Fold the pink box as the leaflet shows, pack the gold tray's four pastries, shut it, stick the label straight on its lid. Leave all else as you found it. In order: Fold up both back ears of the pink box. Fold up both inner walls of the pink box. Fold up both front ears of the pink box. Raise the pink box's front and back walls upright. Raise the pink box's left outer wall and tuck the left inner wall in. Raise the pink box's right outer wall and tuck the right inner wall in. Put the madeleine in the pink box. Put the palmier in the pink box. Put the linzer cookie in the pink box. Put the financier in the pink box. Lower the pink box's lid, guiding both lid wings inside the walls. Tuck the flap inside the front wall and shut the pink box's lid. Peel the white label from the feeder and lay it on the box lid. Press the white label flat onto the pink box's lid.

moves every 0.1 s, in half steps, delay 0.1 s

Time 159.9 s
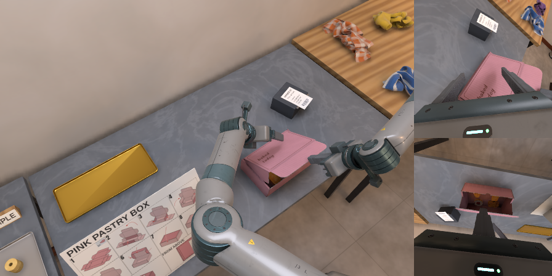C556 R582717372470584545418500443000e669645391 L554731404553575539585453475109e506659297

L546544505
L525536493
L514528492501498497500
L507520492
L505512496
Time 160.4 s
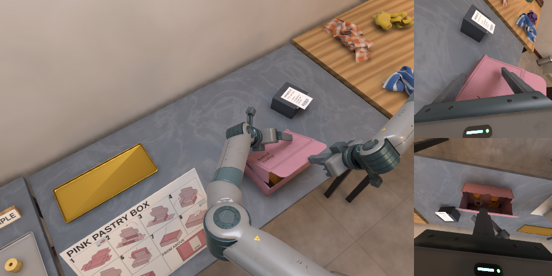C556 R582717372470584545418500443000e669645391 L561738405558571540581446478109e509665297

hold
hold
hold
R504514498514498511500
R503528497529496520500
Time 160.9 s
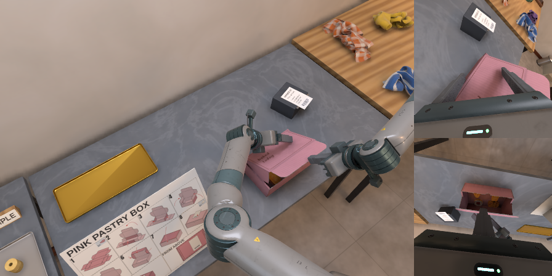C556 R582717372470584545418500443000e669645391 L561740405558571540581446478110e509667297

R505544496542496529500
R503550497548498533500
R499552498543498531500e482590480
R495552502533500525500e485576482
R491552509e492552488
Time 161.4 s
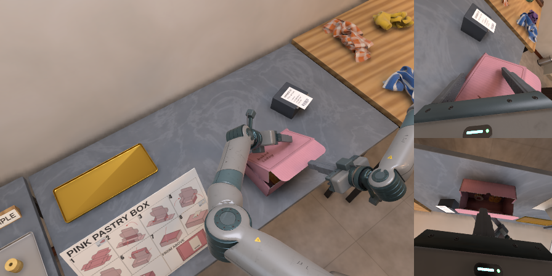C556 R583725371456565562418501442000e668658389 L561740405558571541581446478111e509667297

R490552516504500505500
R486550522490500492500
R483546525477500482500
R483536525465500476500e509462511
R483526525458500471500e508450514
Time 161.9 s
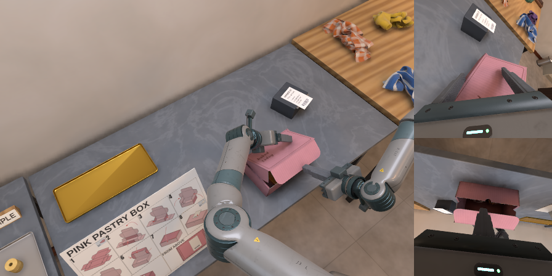C556 R581735374455563563419501442000e667665387 L561740405558570541581446478110e509667297

R485514524453500469500e503442512
R485510520449500466500e495442509
R485508511449500466500
R485512500450500468500
R487516495457500473500
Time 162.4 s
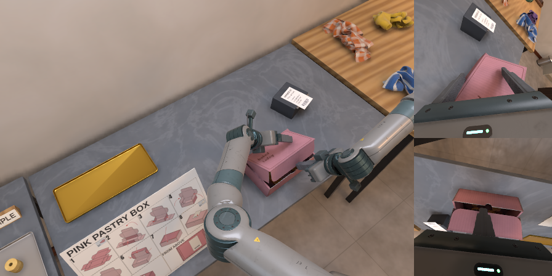C556 R578739378472587541419501442000e667654389 L561740405558571541581446478110e509666297

R491518495467500480500
hold
hold
hold
hold
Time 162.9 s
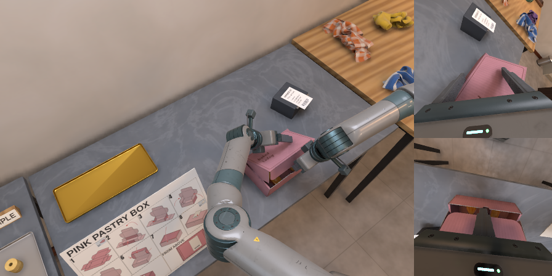C556 R576743378485596522419500442000e664653388 L561740405558571541581446478110e509666297

R502500499500500500500
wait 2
R501502502 L497502499500498500500
R501508502 L492506501500496500500
R501510502500498500500 L492512501
L494516501
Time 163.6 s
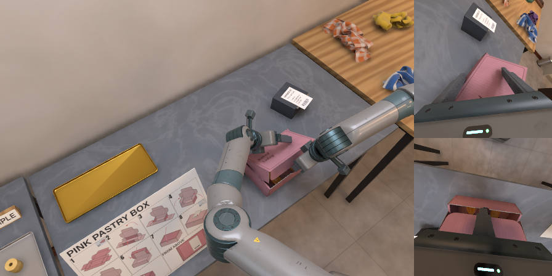C556 R576743378485597521419500442000e663653388 L561741405558570541581446479109e509667297

R502504499497500499500 L500518500
R502500499497500497500 L502518499
R504498498494500496500 L505520496
R505496496494500496500 L505520496
R506496495494500496500 L504518498
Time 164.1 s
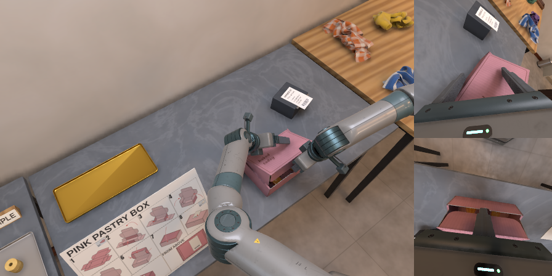C556 R576744378487597518419500441000e663654388 L560745405558570542581445480110e510670297

R506498495 L503514501502504504500e513506509
R507498492503500501500 L503514501504506505500
R509498487506500504500 L503510503505508506500
R516494477507500506500e508496503 L502508504508508507500
R524490470507500506500e513494505 L502506504508508507500
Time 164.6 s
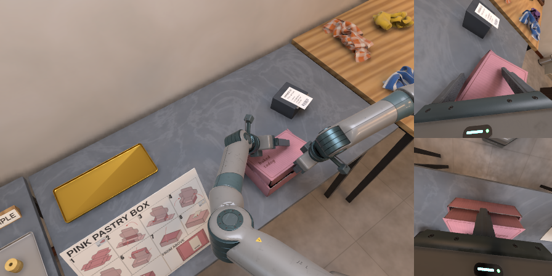C556 R577744376487597519419500441000e663654388 L560747406558570541581447476110e511671297

R542478466e526484510 L502504505510512508500
R559464465 L503504507513514509500
R580450479500500500500 L504502509515518513500
R594442495497500497500 L506504508517520514500
R590446510 L507504510517522514500
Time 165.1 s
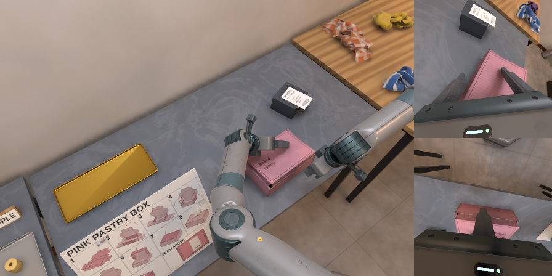C556 R586739371485597521419500441000e669651390 L560748407558570541582454465110e512672298

R577456516494500496500 L507504510517522514500
R551472512 L505506506514518511500
R527484507 L504508505
L503510501506506504500
L502508499
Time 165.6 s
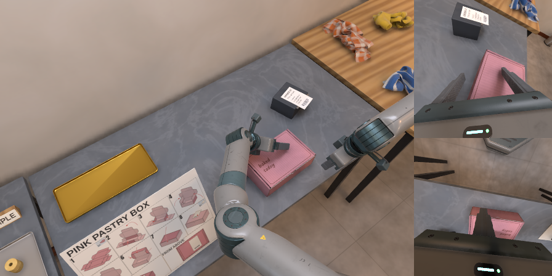C556 R598732373486597518419499441000e683645393 L561749409558571541579463451110e515674300

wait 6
R500500500
hold
hold
hold
R506498519512490497530e498488501 L501476502502500504500
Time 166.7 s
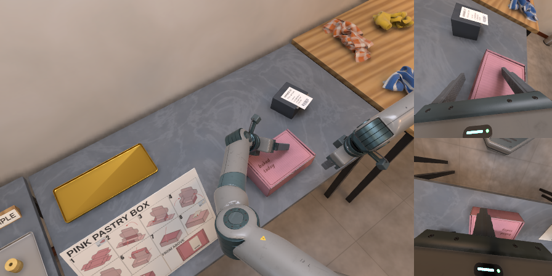C556 R598732374486597518419500441000e683645393 L561750409558570541579463450110e515676300

R513496544524478496500e500482500 L498446505502502505460
R519494577542462492500e505472502 L491406504500510515460
R526492600555452491500e514474502 L482378499494520527460
R529490617566444490500e521474504 L470376487487530543460
R529488623570440490500e530480504 L457382478481536555460
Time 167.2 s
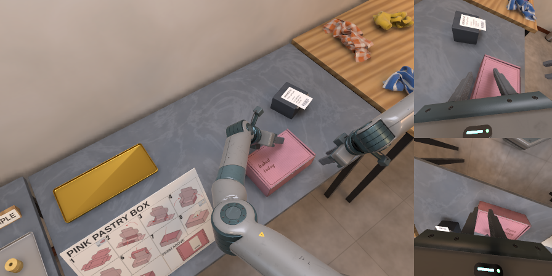C556 R600732383486593533430514430030e684642393 L560739410556573539579468447061e513667301

R529486623572438489500e541486503 L449392470476540564467
R528486621571440488500e547492503 L443396466473540567500e551364565
R525484618571440488500e565516503 L440396465472540570500e564372563
R522482617572438489500e594548499 L440396465471540568500e572380557
R523482615572438489500e614568495 L447406471476536559500e569402550
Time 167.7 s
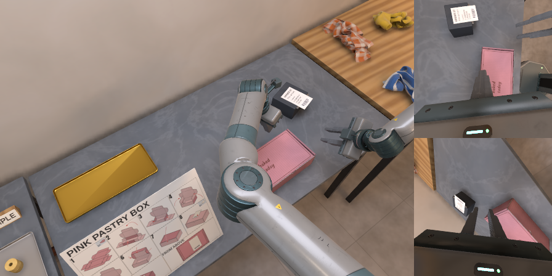C556 R605730408471572564463553424030e692639394 L551718405529595515571489431000e517640311

R525484614572438489500e628578486 L458424475479528547500
R524482612572438489500e631576478 L473450484487518530500
R523482610572440489500e624572473 L484472490492510517500
R524482606572440489500e606556472
R520484598570440490500e587560469
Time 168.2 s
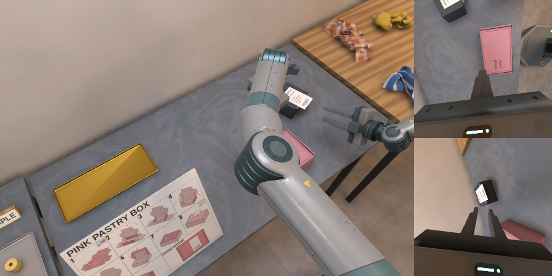C556 R609727430446541573495586449030e715652392 L543705401501600501559500419000e526625317

R520488583561448490500e572558470
R521496565549458491500e552556474
R517498543532472492500e531542482
Re514522492
L498498496
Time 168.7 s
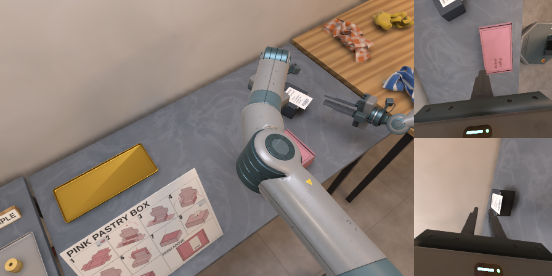C556 R613725447425518563512598486030e729661387 L543705401500600500559500419000e527624317

hold
hold
hold
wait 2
L500500496
R498496496 L499500494
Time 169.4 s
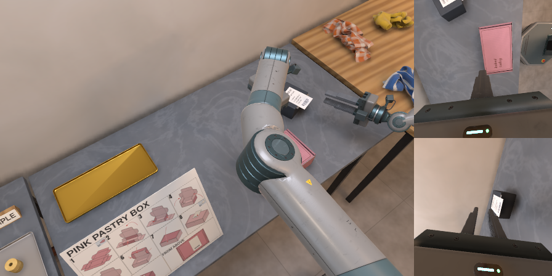C556 R613725448423517562513599489030e730662386 L543705401500600500559500419000e527625317

hold
L498500495
R498496496
hold
hold
R496516500
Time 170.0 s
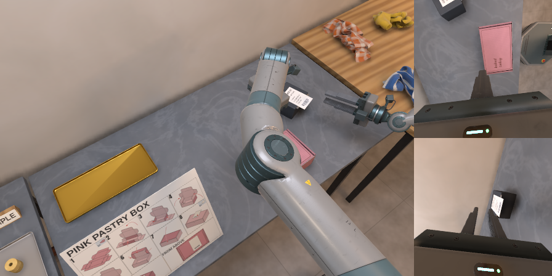C556 R613725448423517562513599489030e730662386 L542705401500600500559500419000e526625317

R492536501
R487562506
R483576510e451560498
R473582519e436560500
R461576526e424558501
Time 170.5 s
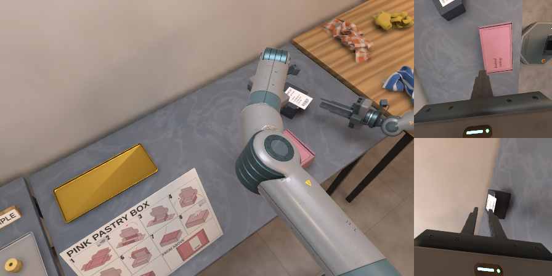C556 R611734449423517561513599489030e727668386 L542705401500600500559500419000e526625317

R455556531e422548502
R454538534500500500497
R459520530
R465512525500502500497
R477506517
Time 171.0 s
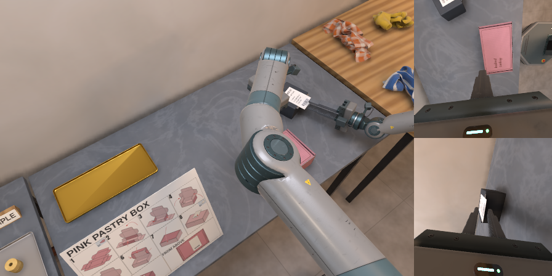C556 R603744456423516561512599490024e714676386 L542705401500600500559500419000e526625317

R484502509502502499497
hold
R497496499500500500497
R499496498
R501496497500500500497
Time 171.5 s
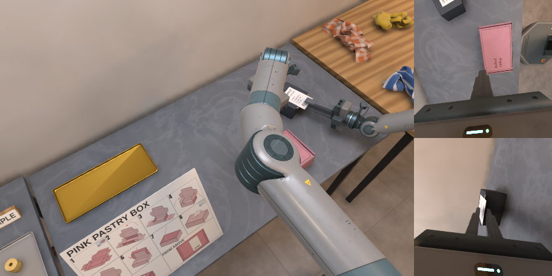C556 R600745458423516562513599490018e710678386 L542705401500600500559500419000e526625317

hold
R499498498500500500497
hold
R498498496500500500497
hold
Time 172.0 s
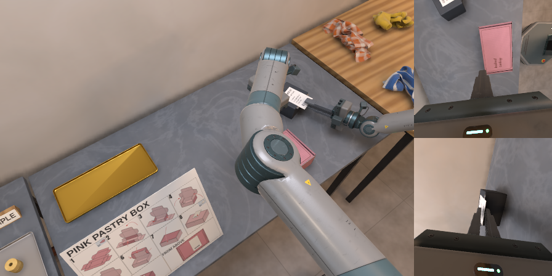C556 R600745458423516562512599490008e710678386 L542705401500600500559500419000e526625317

R500496496500500500497
hold
R501498497499500498497
R501496497
R501494497499500498500
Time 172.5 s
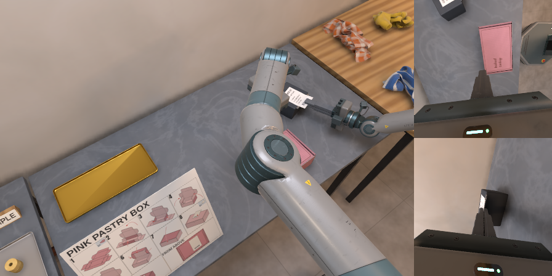C556 R600744458423516562512599490000e710678386 L542705401500600500559500419000e526625317

R501486497
R501476497
R501462497 L500496496
R501454497e507472510
R500462496
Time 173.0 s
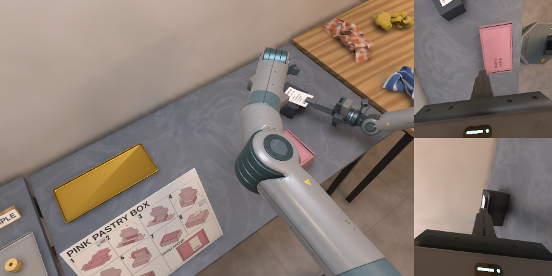C556 R600741458423517562513599490000e711676387 L542705401500600500559500419000e526625317

R498476496
hold
hold
hold
hold
R507474490
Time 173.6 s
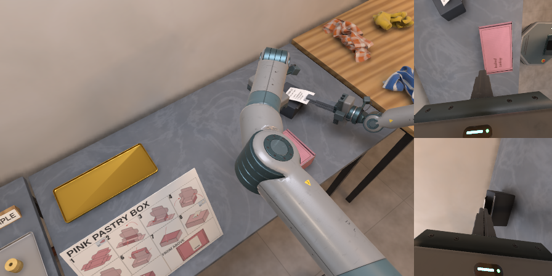C556 R600738458423517562513599490000e713673388 L542705401500600500559500419000e526625317

R511454480
R500440452503504501500
R485444419503506503500e510470507
R465462393504510505500
R452480379504512505500
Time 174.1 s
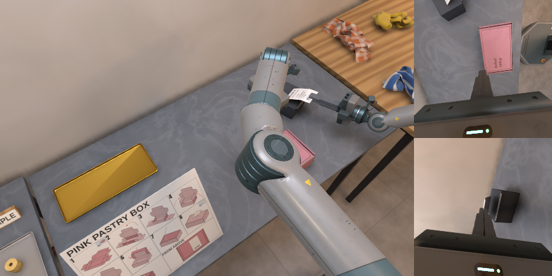C556 R600730450424515563512599490000e717667389 L542705401500600500559500419000e526625317

R445492373504514505500e447530500
R444498372506514504500e437540498
R442498372506514504500e427548494
R443500370506514504500e418558489 L503500497
R442500372504514505500e414562484 L508514494
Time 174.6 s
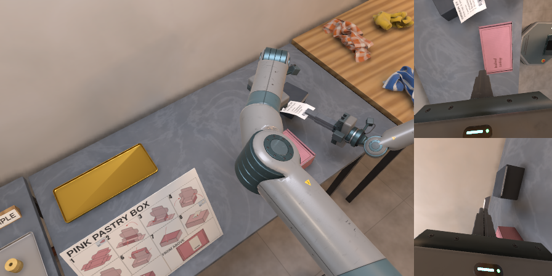C556 R591728429429512570509599492000e708672388 L542705401500600500559500419000e526625317

R443500370504514505500e409568478 L515532493
R442500372505514506500e403572469 L525556493
R444500372507514506500e398574463 L534572493
R442504372507514506500e394578454 L542584492
R447510377506514504500e395578447 L543588489
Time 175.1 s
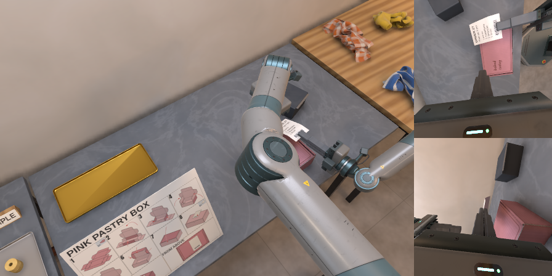C556 R580729404436507576505600495000e691685384 L545712400500600500559500419000e527628318

R460526406503512503500e418568449 L537578490
R475540439e445554457 L530560493
R489536470501504502500e472534473 L520538495
hold
hold
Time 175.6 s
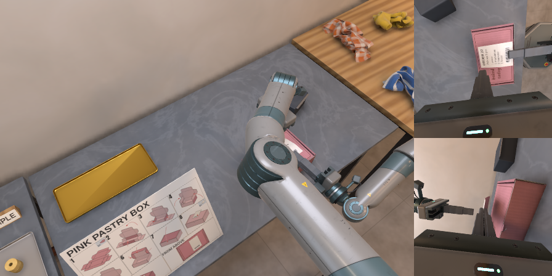C556 R572734387442504581503600497000e677697375 L552726399500600500559500419000e529635320

hold
hold
hold
hold
hold
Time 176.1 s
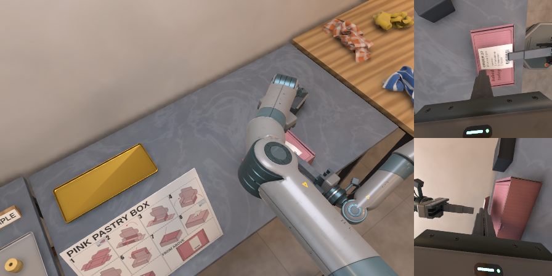C556 R572735387441504581502600497000e676698375 L553727399500600500559500419000e529636320

R502498499 L501496497
hold
R502498499
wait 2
R502510499 L509506500
R502520499500502500500 L518518505
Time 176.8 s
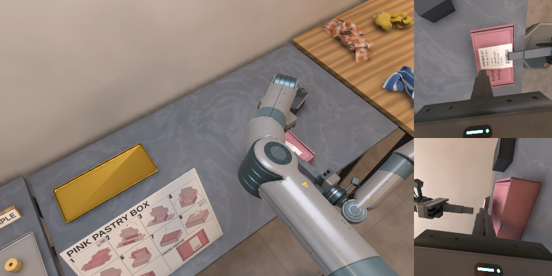C556 R572735387441504581502600497000e676698375 L553727399500600500559500419000e529636320

R501528497497502497500 L531532510
R503528497490502493500 L539544513
R503524497484500490500 L541552512
R505522496482500489500 L538556511
R503516497484500490500 L527552507
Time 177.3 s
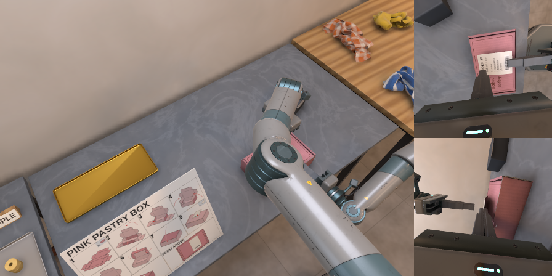C556 R573741387442510581506600492000e677700373 L558735401500600500559499419000e533641323

R502512495490500492500 L516546502
L506540499
L501536497
L501530497
L501524497e514514507
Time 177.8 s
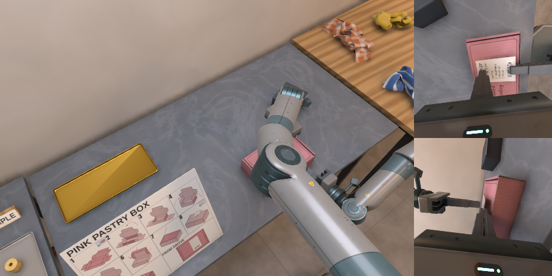C556 R573743386443517580510599486000e677699374 L561744402500600500559500419000e537647325

L501516497e511512504
Le511506506
R500494500
R502492499500500500516
R501490497
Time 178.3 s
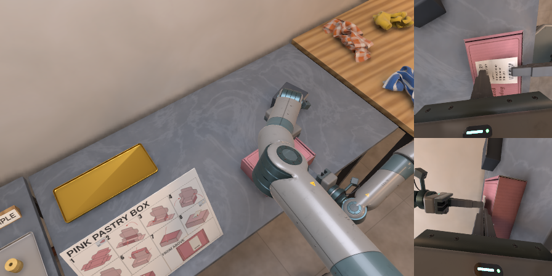C556 R573742386443517580510599486005e677699374 L561746402500600500559500419000e538648325

R503488497
R509488487e501494506
R517486475e502498505 L501500497
R528486459e507504501 L503490497
R537482446e512510497 L507482490
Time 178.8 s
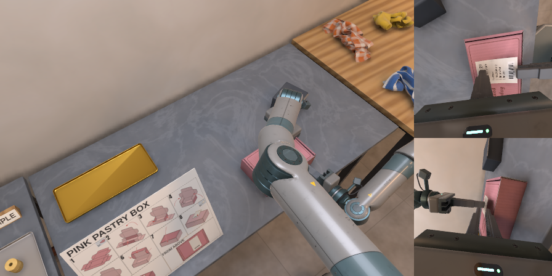C556 R574740384443517580510598486016e678698375 L561746402500600500559500419000e538649325

R545474438e514510496 L525478467
R544468436 L539482445
R531472453 L537496446
R518482472 L526512460
L512518479
